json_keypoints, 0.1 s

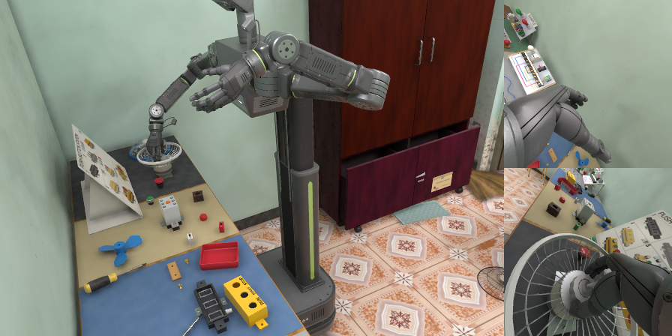R 383 -354 83, 0 0 -100, 51 86 0, 57, tips 14 5 105, 20 74 105, 5 75 105, -8 34 55, -18 33 50. L 355 436 615, 73 -65 -22, -57 -75 34, 81, tips 13 10 103, 18 -89 104, 3 -89 105, -11 -90 102, -24 -88 86. Base. Camera 582 1300 891, -31 -81 -49, -91 40 -9
{"right": {"points": [383.4, -354.5, 202.7, 363.7, -387.3, 82.6, 402.9, -320.8, 82.8], "thumb": [13.9, 4.9, 104.9], "index": [19.7, 74.5, 105.3], "middle": [5.3, 74.9, 105.3], "ring": [-8.0, 34.1, 55.4], "little": [-17.8, 32.6, 50.1]}, "left": {"points": [267.7, 513.8, 641.2, 326.5, 398.1, 632.5, 383.6, 473.4, 598.1], "thumb": [12.6, 10.3, 103.3], "index": [17.8, -89.0, 104.3], "middle": [3.3, -89.5, 105.3], "ring": [-10.6, -90.1, 102.1], "little": [-23.6, -87.9, 85.7]}, "base": [0.0, 0.0, 0.000]}

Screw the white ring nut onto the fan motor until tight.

{"right": {"points": [383.3, -354.5, 202.2, 366.9, -381.5, 82.2, 399.0, -327.0, 82.2], "thumb": [12.9, 17.9, 103.9], "index": [19.7, 67.5, 105.3], "middle": [5.3, 68.9, 104.3], "ring": [-8.0, 34.2, 53.4], "little": [-17.8, 32.7, 48.1]}, "left": {"points": [267.8, 514.1, 641.1, 326.5, 398.3, 632.4, 383.7, 473.6, 598.0]}, "base": [0.1, -0.2, 0.000]}
